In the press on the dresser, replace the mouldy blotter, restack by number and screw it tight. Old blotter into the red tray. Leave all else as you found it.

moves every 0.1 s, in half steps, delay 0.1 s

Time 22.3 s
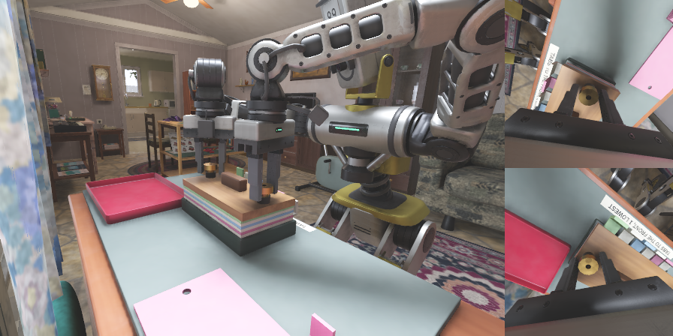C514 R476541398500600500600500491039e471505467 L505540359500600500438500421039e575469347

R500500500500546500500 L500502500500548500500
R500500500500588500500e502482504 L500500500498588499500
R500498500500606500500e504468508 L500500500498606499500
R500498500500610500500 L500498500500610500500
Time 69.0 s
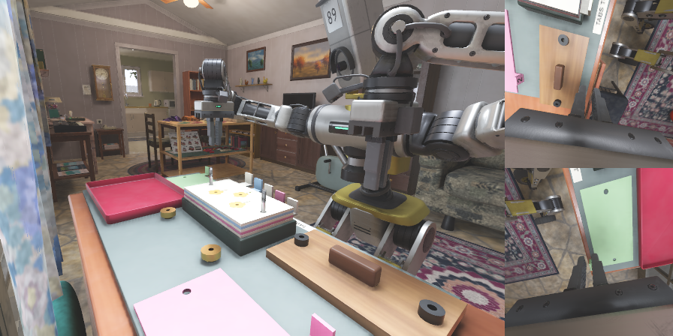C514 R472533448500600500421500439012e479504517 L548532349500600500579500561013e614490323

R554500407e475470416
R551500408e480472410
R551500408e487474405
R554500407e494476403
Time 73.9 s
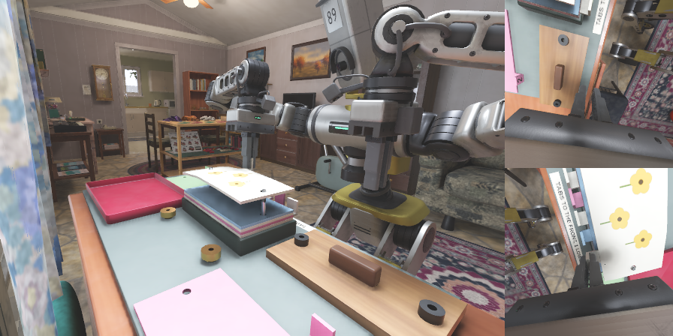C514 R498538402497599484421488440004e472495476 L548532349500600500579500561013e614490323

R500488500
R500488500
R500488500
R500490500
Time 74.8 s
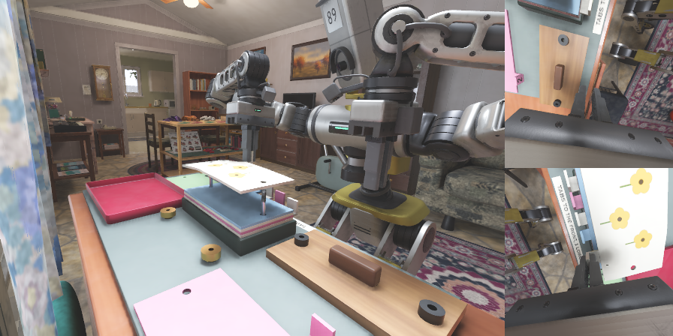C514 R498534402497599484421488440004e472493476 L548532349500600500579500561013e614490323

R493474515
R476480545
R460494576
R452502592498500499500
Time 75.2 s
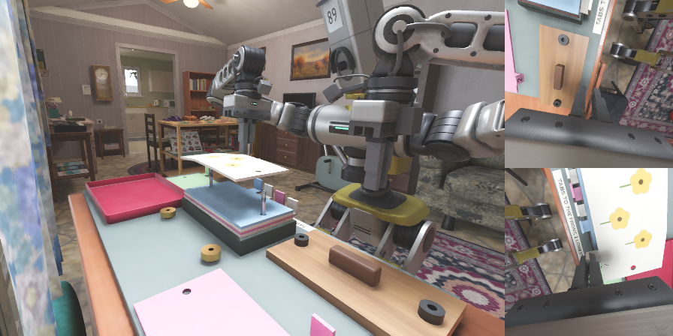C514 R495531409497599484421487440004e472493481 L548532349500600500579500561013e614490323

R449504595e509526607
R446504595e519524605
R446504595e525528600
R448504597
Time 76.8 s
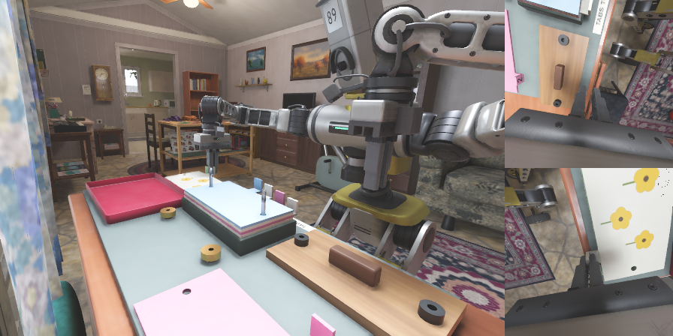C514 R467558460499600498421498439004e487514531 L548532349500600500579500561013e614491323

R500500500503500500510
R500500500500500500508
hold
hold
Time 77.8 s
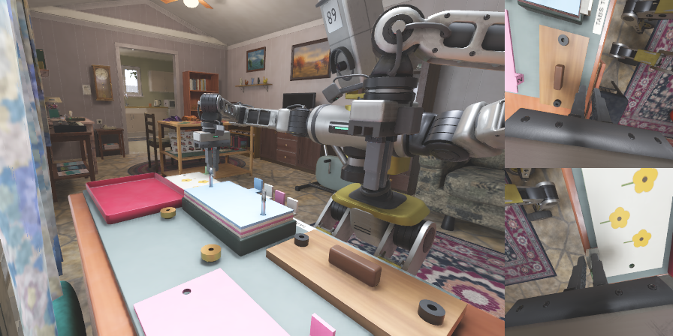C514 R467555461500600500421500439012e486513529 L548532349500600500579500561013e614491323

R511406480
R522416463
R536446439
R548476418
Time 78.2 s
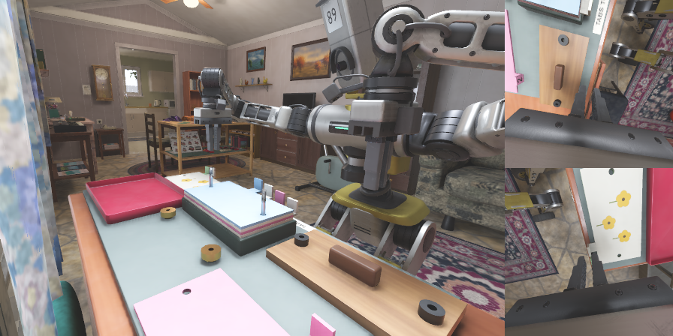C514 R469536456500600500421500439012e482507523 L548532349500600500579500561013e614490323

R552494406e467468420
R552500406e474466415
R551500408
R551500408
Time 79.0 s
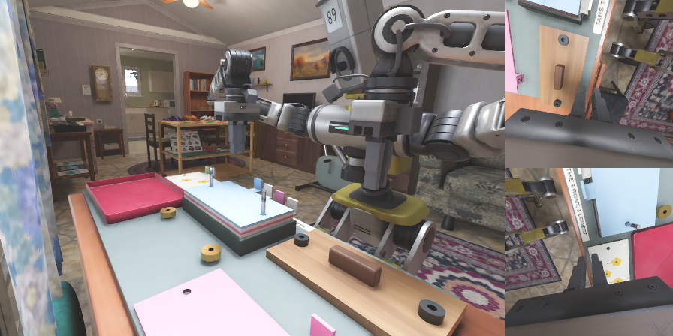C514 R492532417500600500421500439012e472495484 L548532349500600500579500561013e614490323

R549512414
R544522423
R529530449
R513530477
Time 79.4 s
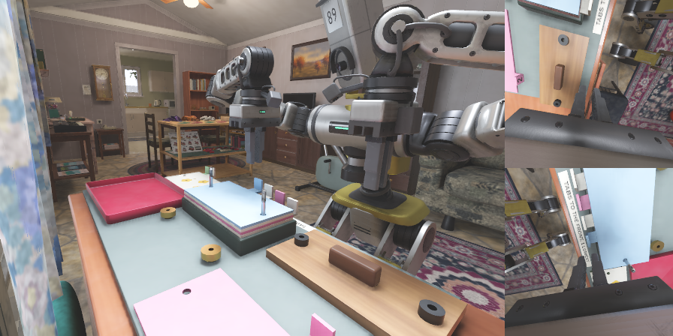C514 R502535398500600501421500439012e475492463 L548532349500600500579500561013e614490323

R502520494
hold
hold
hold
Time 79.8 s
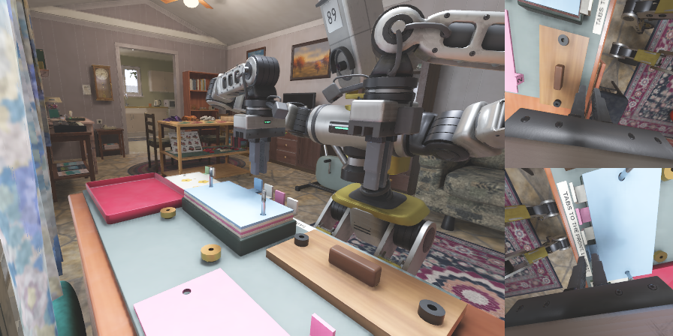C514 R504540394500600500421500439012e475494460 L548532349500600500579500561013e614490323

hold
R500512500
R500524503
R499530502
R500528500
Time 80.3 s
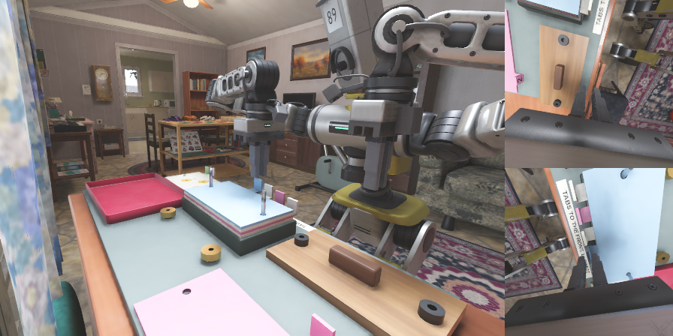C514 R504542395500600500421500439012e475495460 L548532349500600500579500561013e614490323

R500528500
R500524500
R500514500
hold
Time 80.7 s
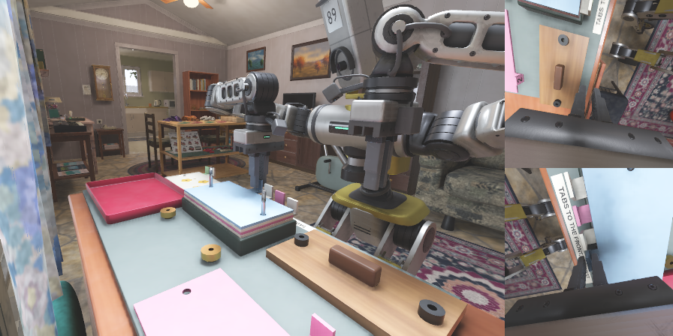C514 R504548395500600500421500439012e474498460 L548532349500600500579500561013e614490323

hold
R500498500500500500488
hold
R500500500
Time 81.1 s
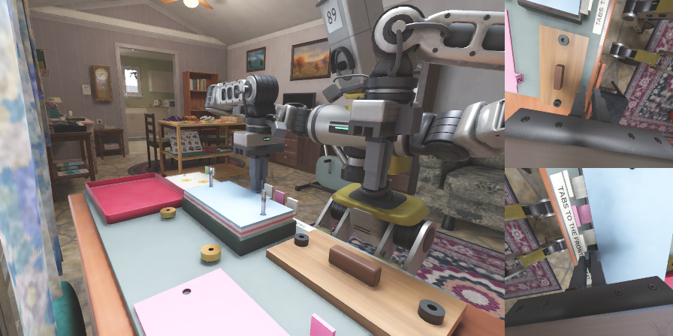C514 R504549395500600500421500439004e474499460 L548532349500600500579500561013e614490323

hold
hold
hold
R500498500499500502500e503490500
R500496500496500505500
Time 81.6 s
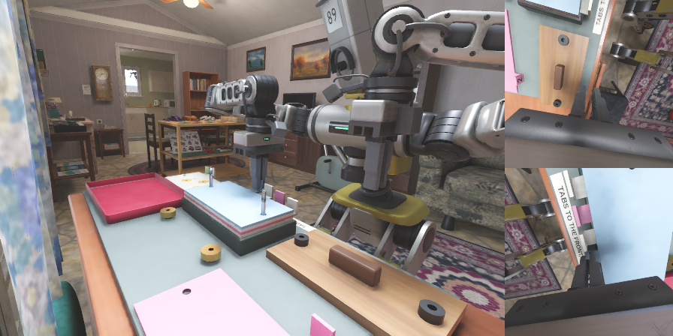C514 R504549395500600500421500439004e474499460 L548532349500600500579500561013e614490323

R500494500491500511500
R498494499486500517500
R498490499485500519500
R498490499485500519500
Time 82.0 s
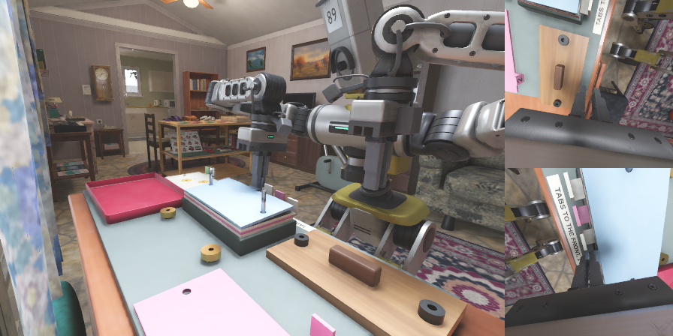C514 R504547395490599492422487439004e474496462 L548532349500600500579500561013e614490323

R498490499486500517500
R500490500
R500488500497500503500
R500488500
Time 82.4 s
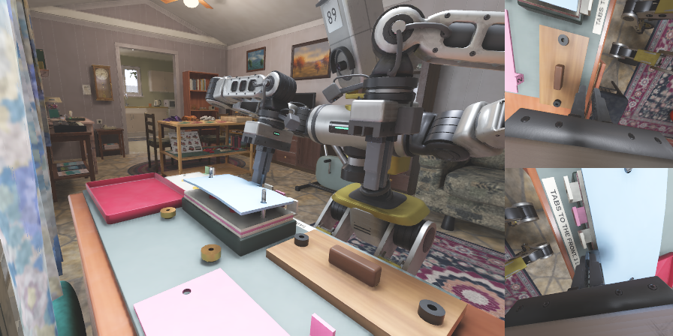C514 R504545395480597485423475441004e475493463 L548532349500600500579500561013e614490323

R500488500
R500488500
R500488500
R500488500
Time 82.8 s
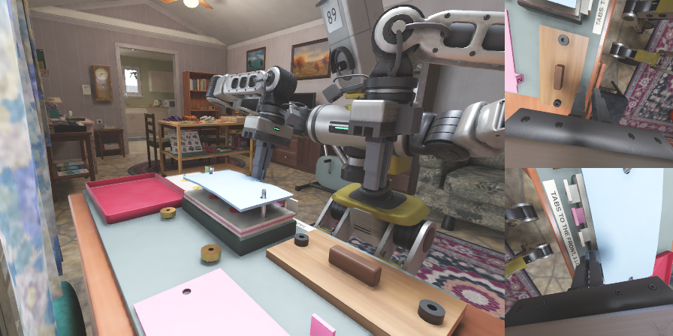C514 R504542395480597484423475441004e475492463 L548532349500600500579500561013e614490323

R500490500
R500490500
R500488500
R500488500
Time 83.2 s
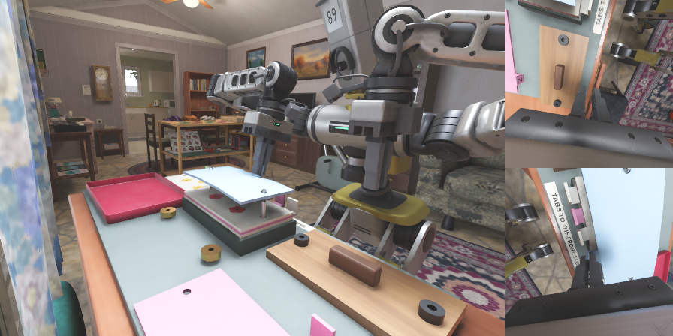C514 R504540394480597484423475441004e475491464 L548532349500600500579500561013e614490323

R500488500
R500488500
R500488500
R500490500
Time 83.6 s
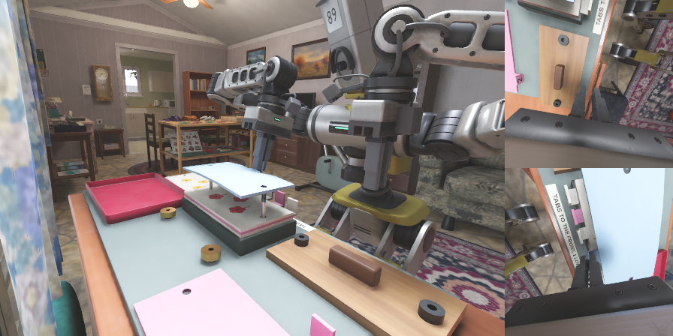C514 R504537395480597484423475441004e476490464 L548532349500600500579500561013e614490323

R500494500
hold
hold
R499486504
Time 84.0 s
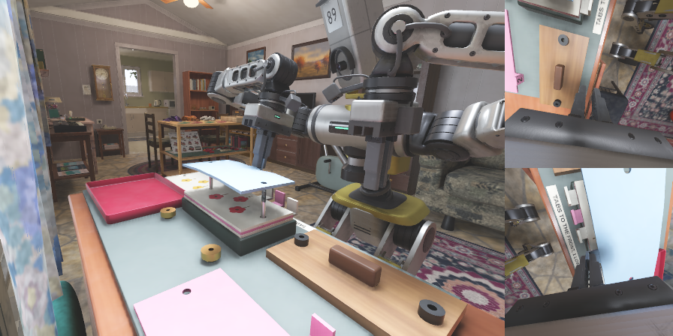C514 R504536395480597484423475441004e476489464 L548532349500600500579500561013e614490323

R496474512
R480480538e495490545
R462492567
R452500585
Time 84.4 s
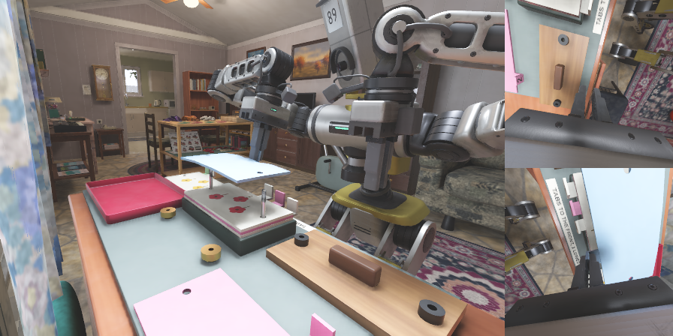C514 R501532400480597484424475441004e476488468 L548532349500600500579500561013e614491323

R451502589
R453504590
R453504590
R451504589e513530605
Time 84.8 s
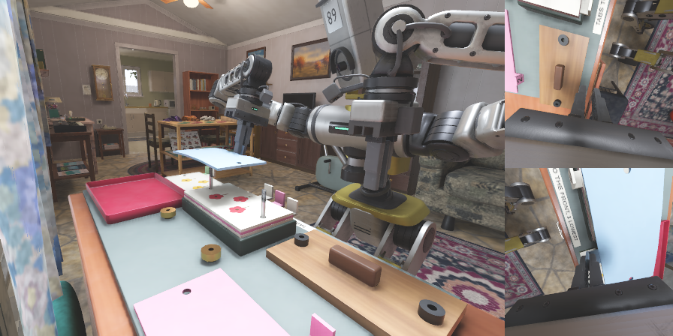C514 R490533420480597484424474441004e473493491 L548532349500600500579500561013e614491323

R451504589e523530603
R451504589e531534599
R453508588e537538594
R455522585
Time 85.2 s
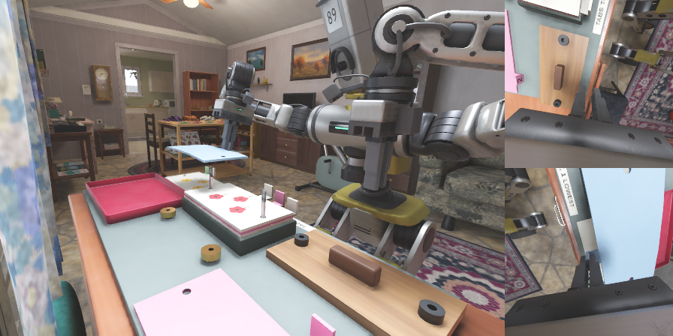C514 R480534440480597484424475441004e478501514 L548532349500600500579500561013e614491323

R461540574
R475566544
R489586517
R497578503508500493500
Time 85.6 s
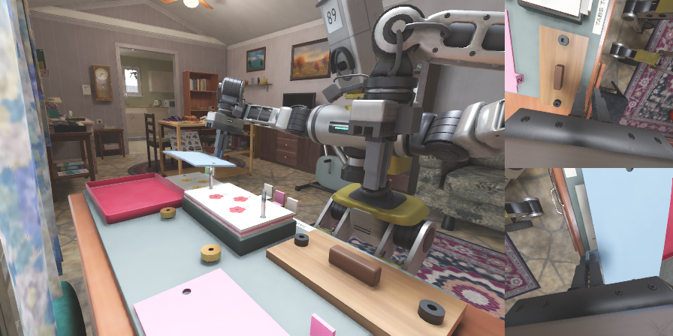C514 R473545453480597485423475441004e487510530 L548532349500600500579500561013e614491323

R502556501513500484500
R500534500516500480500
R500520500518500478500
R500510500515500481500
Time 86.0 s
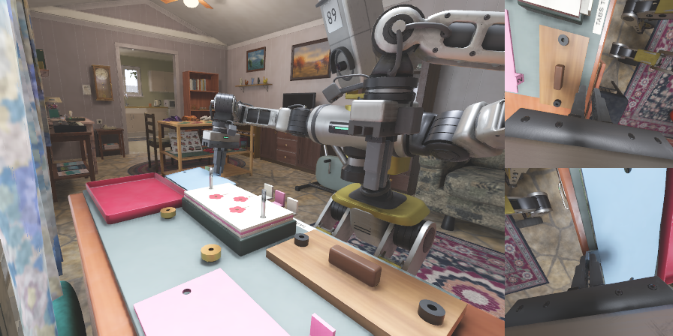C514 R473556453492600494421490439004e485512528 L548532349500600500579500561013e614491323

R502506501510500488500
hold
R500500500501500498510
R500500500500500500508
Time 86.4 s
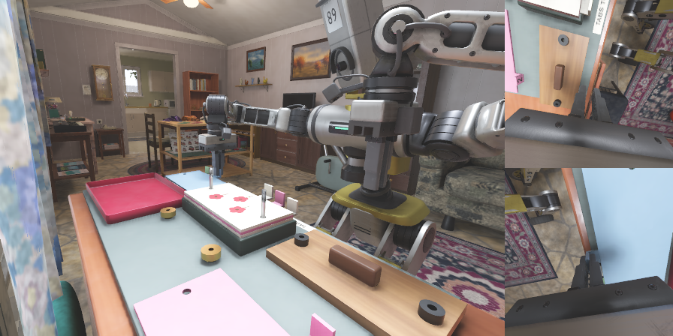C514 R473557453500600500421500439004e482512524 L548532349500600500579500561013e614491323

hold
hold
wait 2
R500484500
R500464500
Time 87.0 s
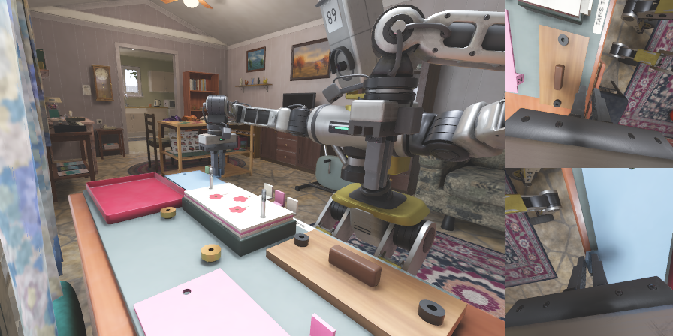C514 R473557453500600500421500439012e482512524 L548532349500600500579500561013e614491323

R500436497e496478492
R501414496e494468488
R512408479
R525420456
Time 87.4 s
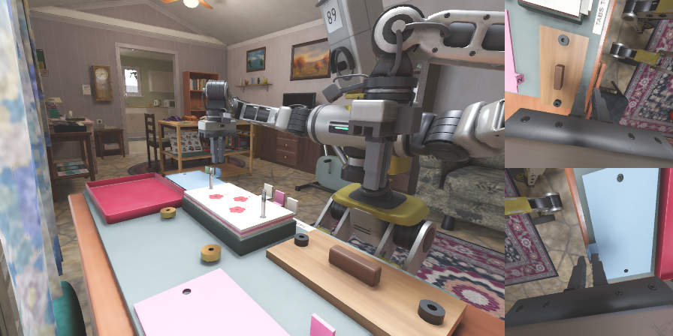C514 R473544453500600500421500439012e481507522 L548532349500600500579500561013e614490323

R538450433
R548480415
R551496408e476466412
R554502407
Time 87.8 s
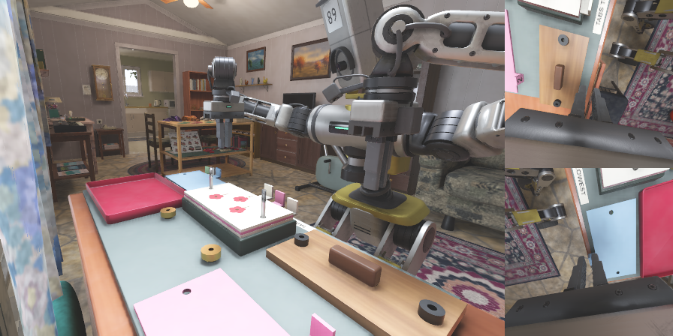C514 R481533439500600500421500439012e475499508 L548532349500600500579500561013e614490323

R553500409
R551500408
R552500406e504476403
R554502407e512476402
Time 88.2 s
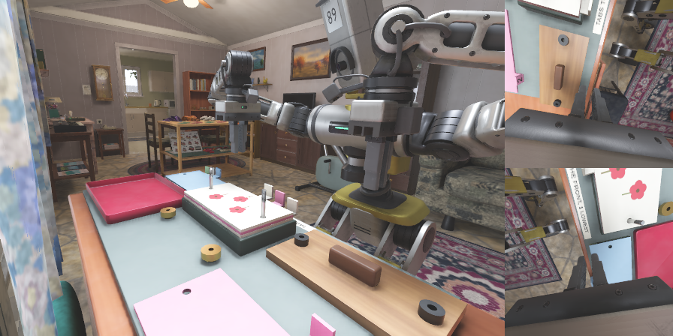C514 R492533419500600501421500439012e472493486 L548532349500600500579500561013e614490323

R553500409e519480403
R551502410
R548516415
R542530426
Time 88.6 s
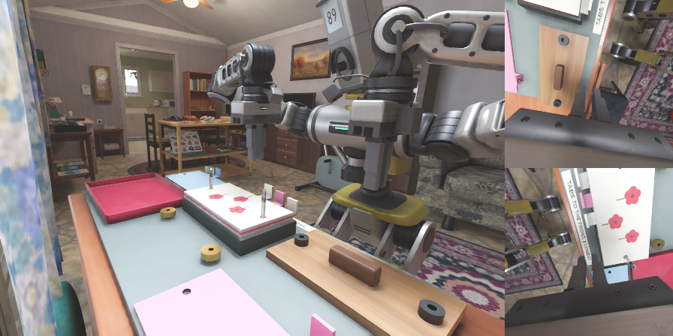C514 R503533399500600501421500439012e476489464 L548532349500600500579500561013e614491323

R525538453
R511534480
R501520496
R500508500
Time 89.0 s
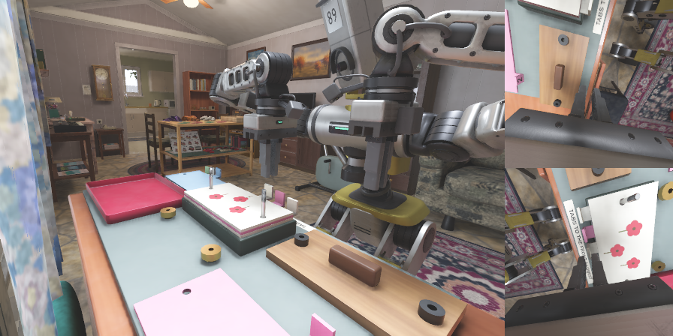C514 R510540387500600501421500439012e479492452 L548532349500600500579500561013e614491323

hold
hold
hold
hold
R500510500
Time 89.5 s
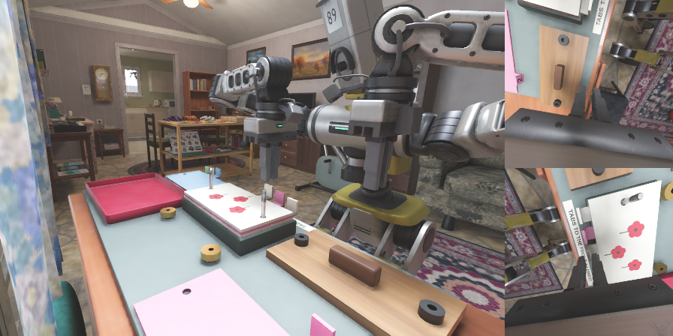C514 R510541387500600500421500439012e479492452 L548532349500600500579500561013e614491323

R500522500
R500530500e497506500
R500530500
R500528500
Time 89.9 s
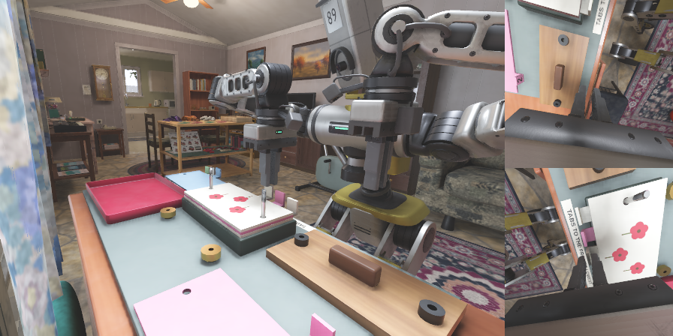C514 R510545387500600500421500439012e479494452 L548532349500600500579500561013e614491323

R500524500
R500514500
hold
hold
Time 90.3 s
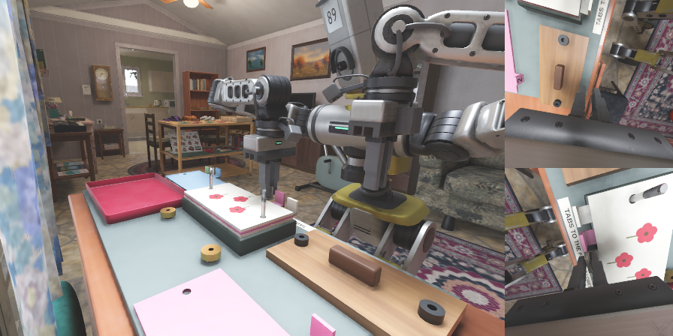C514 R510550387500600500421500439012e478496452 L548532349500600500579500561013e614490323

R500500500500500500488
hold
hold
hold
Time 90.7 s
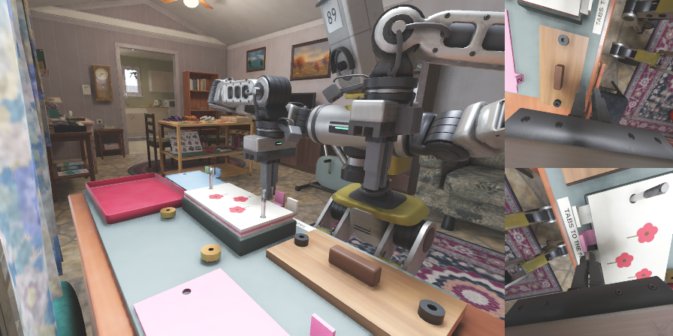C514 R510550387500600500421500439004e478496452 L548532349500600500579500561013e614490323

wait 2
R500498500499500502500
R500496500495500506500
R500492500492500509500
R500490500490500512500
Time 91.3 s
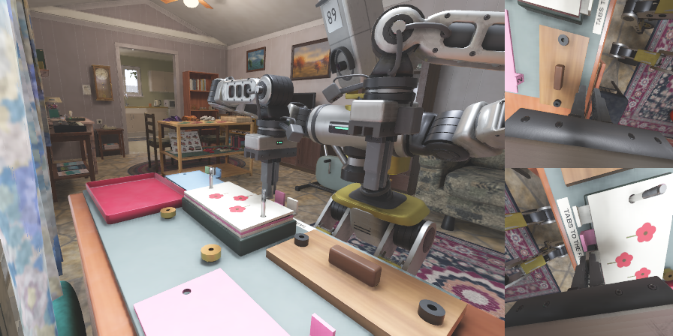C514 R510549387497600498421496439004e478495453 L548532349500600500579500561013e614490323

R500490500490500512500
R500490500
R498488499
R498488499499500502500
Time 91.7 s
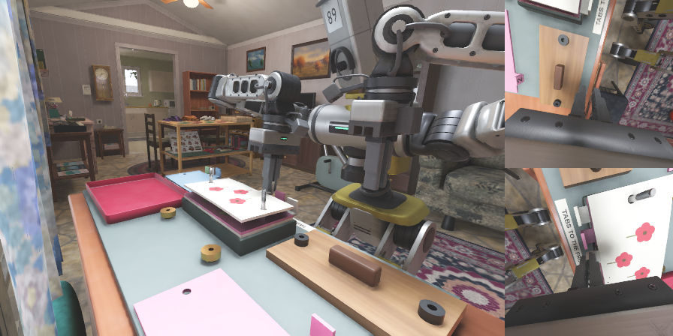C514 R510547387490599493422488439004e478493454 L548532349500600500579500561013e614490323

R500488500
R500488500
R500488500
R500490500
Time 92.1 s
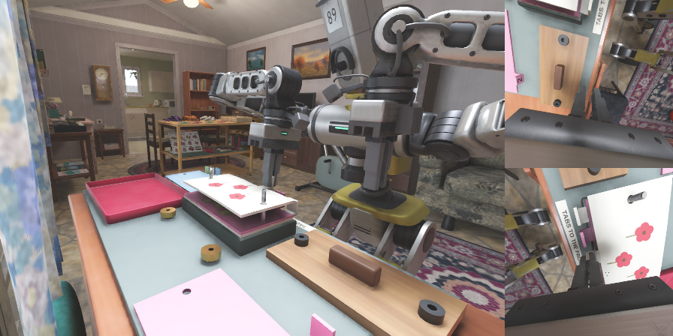C514 R509544387490599492422487439004e479491454 L548532349500600500579500561013e614490323

R500490500
R500488500
R500488500
R500488500
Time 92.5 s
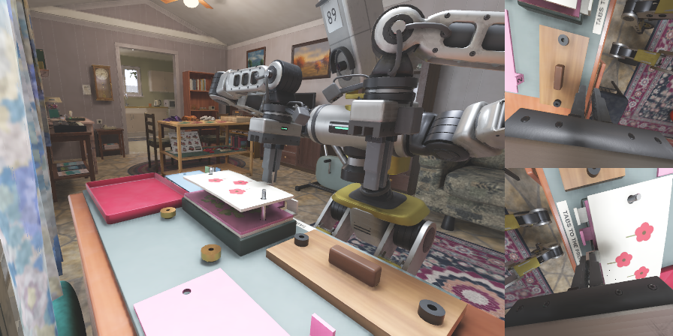C514 R509542387490599492422487439004e479490454 L548532349500600500579500561013e614490323

R500488500
R500488500
R500490500
R500490500
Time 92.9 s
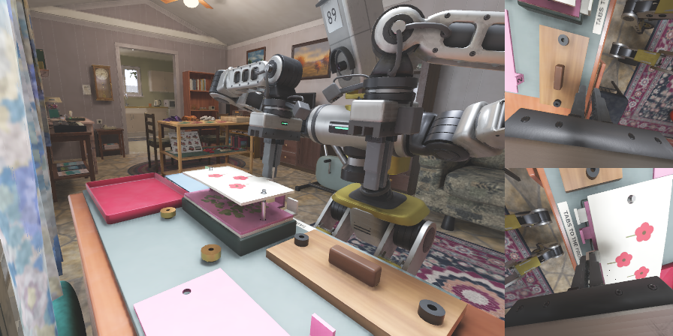C514 R509539387490599492422487439004e479489454 L548532349500600500579500561013e614490323

R500488500
R500488500
R500490500
R500490500
